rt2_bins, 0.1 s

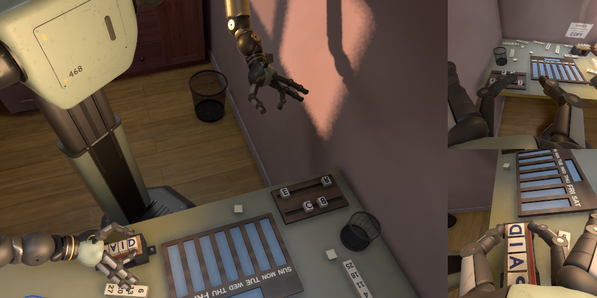R 345 -213 103, 46 65 -60, 80 -60 -3, 39, tips 0 -40 145, 23 103 128, 0 16 147, -23 103 128. L 451 334 281, 78 -54 -31, -57 -82 -1, 38, tips 0 39 145, 23 -103 128, 0 -17 147, -23 -103 128. Base. Camera 743 -308 974, -36 48 -80, 80 60 0

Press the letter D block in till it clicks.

0 132 126 132 128 128 128 177 128 128 128 128 128 128 128 128 128 128 128 128 128 128 128 128 128 128 178 128 128 128 128 128 128 128 128 128 128 128 128 128 128 128
